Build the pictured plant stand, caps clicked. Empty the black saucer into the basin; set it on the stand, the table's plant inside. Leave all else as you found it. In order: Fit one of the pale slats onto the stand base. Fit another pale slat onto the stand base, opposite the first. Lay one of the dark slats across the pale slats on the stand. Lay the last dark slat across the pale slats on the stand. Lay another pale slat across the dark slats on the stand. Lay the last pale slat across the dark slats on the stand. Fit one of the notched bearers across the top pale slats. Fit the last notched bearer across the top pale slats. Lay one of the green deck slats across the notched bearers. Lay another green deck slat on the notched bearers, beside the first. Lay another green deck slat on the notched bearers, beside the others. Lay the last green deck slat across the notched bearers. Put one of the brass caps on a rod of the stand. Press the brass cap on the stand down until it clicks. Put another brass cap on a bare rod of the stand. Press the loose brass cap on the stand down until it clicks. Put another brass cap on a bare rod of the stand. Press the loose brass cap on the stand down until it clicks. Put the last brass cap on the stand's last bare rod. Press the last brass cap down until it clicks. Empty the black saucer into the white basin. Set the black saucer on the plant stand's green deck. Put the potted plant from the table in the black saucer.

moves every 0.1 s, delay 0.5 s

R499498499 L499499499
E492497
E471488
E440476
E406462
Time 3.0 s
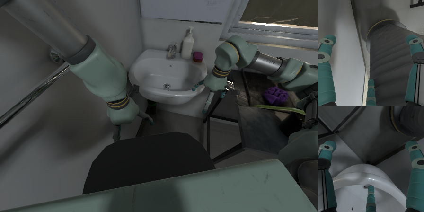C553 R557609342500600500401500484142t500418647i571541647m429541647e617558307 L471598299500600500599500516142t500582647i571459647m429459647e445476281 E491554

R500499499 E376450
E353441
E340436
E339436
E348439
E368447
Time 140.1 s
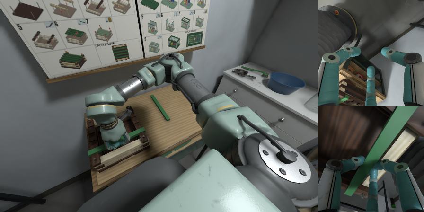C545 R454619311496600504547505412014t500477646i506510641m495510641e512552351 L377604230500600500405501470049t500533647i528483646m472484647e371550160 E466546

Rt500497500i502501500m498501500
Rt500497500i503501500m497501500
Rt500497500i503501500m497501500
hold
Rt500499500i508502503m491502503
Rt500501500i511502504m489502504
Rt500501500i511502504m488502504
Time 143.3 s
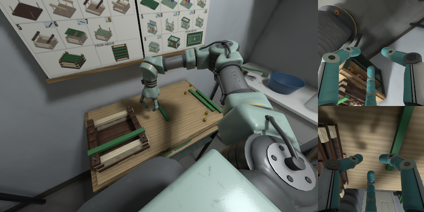C545 R489620368499600499600501507039t500472647i524514647m476514647e556543353 L377604230500600500405500470049t500533647i528483646m472484647e371550159 E466546

R505509505
R502503501
hold
hold
hold
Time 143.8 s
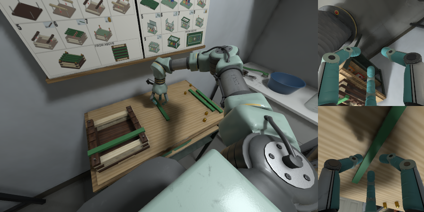C545 R500629385500600499591500542039t500472647i524514647m476514647e559547353 L377604230500600500405500470049t500533647i528483646m472484647e371550159 E466546

hold
hold
R500499498
hold
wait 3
R501507499t500499500i501500500m499501500
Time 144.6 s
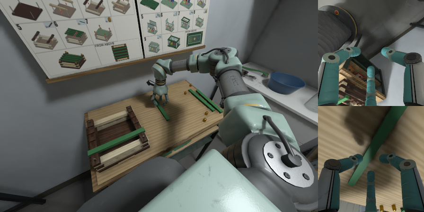C545 R501631386500600500590500544039t500472647i524514647m476514647e559548353 L377604230500600500405500470049t500533647i528483646m472484647e371550159 E466546

R501515498
R501522498
R501522499
R501515500
hold
hold
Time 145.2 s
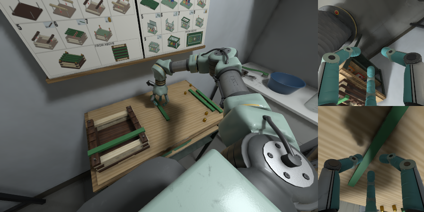C545 R500632386500600500590500544040t500472647i524514647m476514647e559548353 L377604230500600500405500470049t500533647i528483646m472484647e371550159 E466546

hold
Rt500505500i496498500m503498500
Rt500506500i494497500m509495500
Ri496498500m504497500
Rt500506499i496497500m504497500
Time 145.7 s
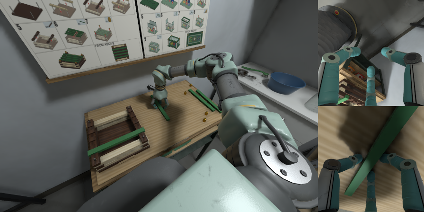C545 R501639386500600500590500544041t500471647i525514647m475515647e558553354 L377604230500600500405500470049t500533647i528483646m472484647e371550159 E466546

Rt500502500i496497500m504497500
Rt500510496i490494495m511493495
Rt500518492i480488489m521487488
Rt500523489i477486485m524485484
R501497499t500517492i490490494m511490493
R501489498i494491495m506490495
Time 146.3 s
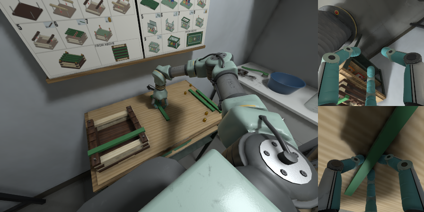C545 R501639386500600500590500544031t500476647i520512647m480512647e558553354 L377604230500600500405500470049t500533647i528483646m472484647e371550159 E466546

R498479495500501500500t500516493i497491497m504491496
R491466487500508500500t500515493m503491496
R482457476500516501500
R475453466500522501500i498491497m502491497e496474499
R471454461500526501500
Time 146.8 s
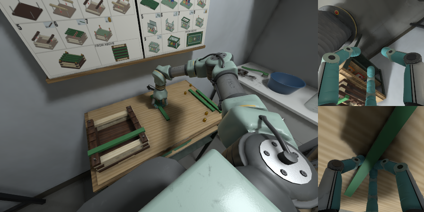C545 R501639386500600500590500544015t500477647i507510642m494510642e558553354 L377604230500600500405500470049t500533647i528483646m472484647e371550159 E466546

R468458457500528501500
R466464454500530501500
R463474450500532502500
R461482448500534502500i499490497m502490497
R460491446500536502500
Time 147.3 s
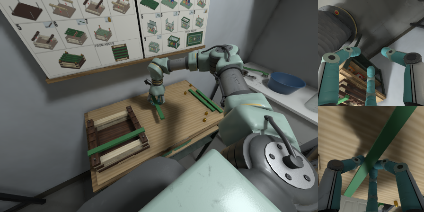C545 R494624378499600500596501527015t500477647i507510642m494510642e559546353 L377604230500600500405500470049t500533647i528483646m472484647e371550159 E466546

R460495446500537502500
R460498446500537502500
R459498446500537502500
R459499445500537502500m501489497
R459499446501536502500
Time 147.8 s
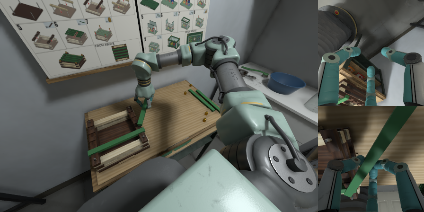C545 R479612358497600502598503483015t500477647i507510642m493510642e551539354 L377604230500600500405500470049t500533647i528483646m472484647e371550159 E466546

R462500448501535502500
R466500453501532502500i496492496m505492496
R476505466500523502500
R486509480500514501500
R495509492
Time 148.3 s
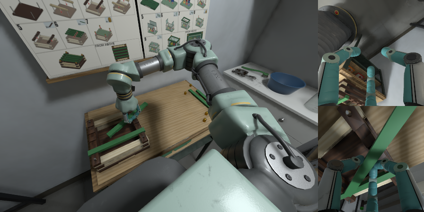C545 R462612336496600504576505436015t500477647i507509642m493509642e533542354 L377604230500600500405500470049t500533647i528483646m472484647e371550159 E466546

hold
hold
hold
hold
hold
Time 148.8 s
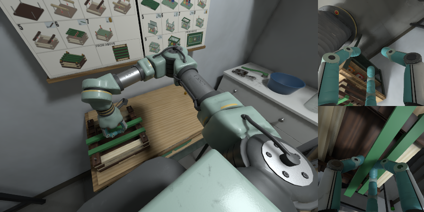C545 R450614321497600506549507413015t500477647i507509642m494510642e514546351 L377604230500600500405501470049t500533647i528483646m472484647e372550160 E466546

hold
R503499500
hold
hold
hold
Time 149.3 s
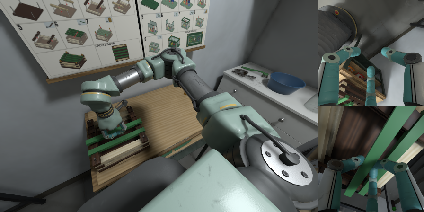C545 R449615320497600506548507412015t500477647i507509642m494510642e512547350 L377604230500600500405500470049t500533647i528483646m472484647e371550159 E466546

hold
R501499501494501496500
R500500502487501492500
R499500504481501490500
R499501503481501490500
R500502502486501493500
R501503500
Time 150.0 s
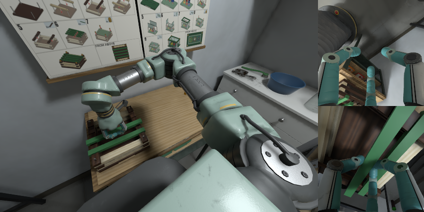C545 R450615320497600506548507413015t500477647i507509642m494510642e513547351 L377604230500600500405500470049t500533647i528483646m472484647e371550159 E466546

R501504500
R500503501
R500502502502500501500
R501502501504500502500
R502502499510500506500
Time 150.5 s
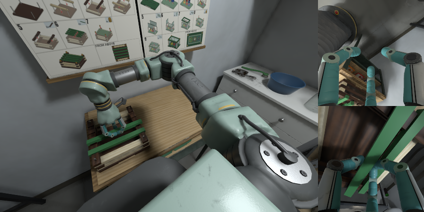C545 R449616321509598485546482413015t500477647i507509642m494510642e511550350 L377604230500600500405500470049t500533647i528483646m472484647e371550159 E466546

R503502497516500509500i495492495m504490495
R504502496519500510500
R503502495517500509500
R501502496511500506500t500516493i494491495m506489495
R499501497t500517493i494490495
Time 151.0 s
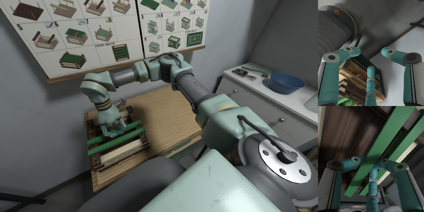C545 R449617321510598484546482413015t500477647i507510642m494510642e511551350 L377604230500600500405500470049t500533647i528483646m472484647e371550159 E466546

R499500498t500517492i493490494m506489494
R499500498
R500501498i494490495
hold
R502501499
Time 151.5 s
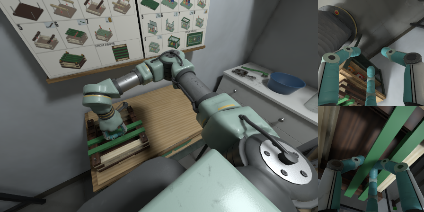C545 R449619321498600506546507412015t500477646i507510642m494510642e512549351 L377604230500600500405500470049t500533647i528483646m472484647e371550160 E466546

R503501500
hold
hold
hold
hold
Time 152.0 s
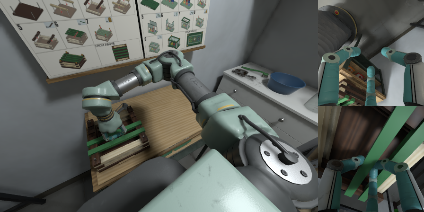C545 R449619320497600508546508412015t500477646i507510642m494510642e511549350 L377604230500600500405500470049t500533647i528483646m472484647e371550159 E466546

Rt500509497i497495498m503495498
Rt500500501i501500500m501500500
Rt500498500i501501500m499501500
Rt500497499i503502500m497501500
Rt500497499i504502500m496502500
Rt500496499i509504502m490504502
Rt500497500i515505504m484505504
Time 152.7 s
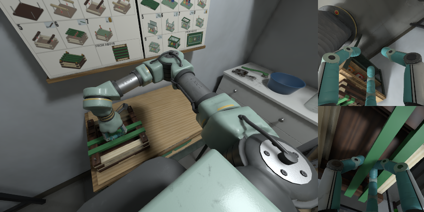C545 R449620320497600507546508412015t500477647i507510642m494510642e511550350 L377604230500600500405500470049t500533647i528483646m472484647e371550159 E466546

Rt500499500i518506505m481506505
Rt500501500i518505505m482505504
Ri515505504m485505503
R502498499i512505503m489504503
R502495498
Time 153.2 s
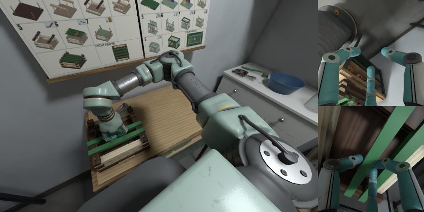C545 R449620320497600507546508412023t500471646i511511642m489511642e511550350 L377604230500600500405500470049t500533647i528483646m472484647e371550159 E466546

R502489498i505504502m496503502
R502482498i501503501m500502501
R504478501500501500500i498502501m503501500
R507477504500502500500i494499499m507498499
R518482512500506500500i492497498m508497498
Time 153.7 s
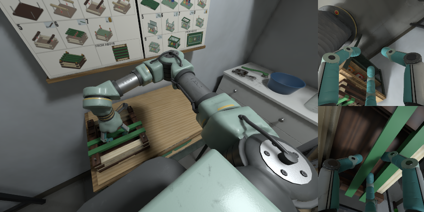C545 R449619321497600507546508412048t500472646i530514647m469515647e511549350 L377604230500600500405500470049t500533647i528483646m472484647e371550159 E466546

R533489522499512500500
R547497530499517500500
R555500535499519500500
R558502536499520500500
R558502536499520500500
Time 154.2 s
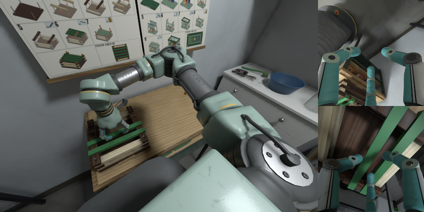C545 R450612321497600507545508411048t500472646i530517648m471516648e512545351 L377604230500600500405501470049t500533647i528483646m472484647e371550160 E466546

R558503536499520500500i499500500
R557503536499520500500
R557504537499520499500e560501493
R557505536499521500500
R557506536499520500500
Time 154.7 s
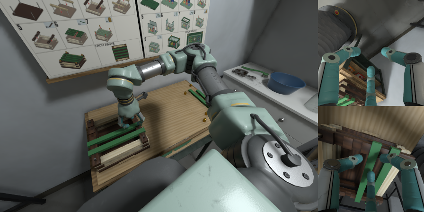C545 R469611334499600506523507403041t500472646i525514647m475514647e533545355 L377604230500600500405500470049t500533647i528483646m472484647e371549159 E466546

R557507536500520500500
R557508537500520500500
R557509536500520500500
R557509536499520501500
R556509536499520501500
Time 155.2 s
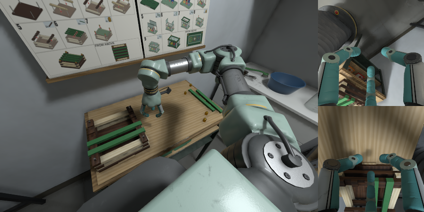C545 R493613349500600505493505400041t500472646i524514647m475514647e560546353 L377604230500600500405500470049t500533647i528483646m472484647e371549159 E466546

R556509536499520501500
R556510536500520500500
R556509536500520500500
R556509536500520500500e520502487
R556509535499520500500e515501489
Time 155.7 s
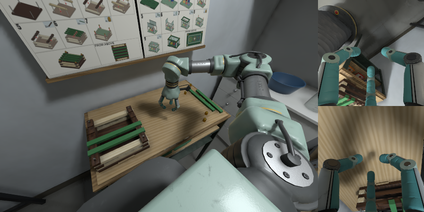C545 R516617365501600503465503406041t500472646i524514647m475514647e582549346 L377603230500600500405500470049t500533647i528483646m472484647e371549159 E466546

R556509535499520500500e511500492
R556510536500520500500
R557510536500520500500
R555509535500520500500
R554508534500519501500
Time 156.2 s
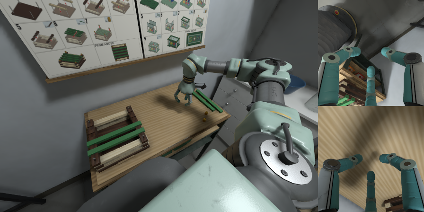C545 R539621380501600502439502421041t500472646i524514647m475514647e594552338 L377604230500600500405500470049t500533647i528483646m472484647e371550159 E466546

R545510528500516501500
R532513520500511500500
R517512510500507500500
hold
R502502500
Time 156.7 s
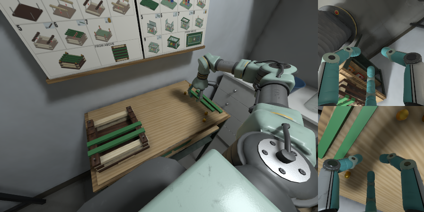C545 R563627395500600500419500442041t500472646i524514647m475514647e597554335 L377604230500600500405500470049t500533647i528483646m472484647e370550159 E466546

hold
hold
hold
hold
R499498498
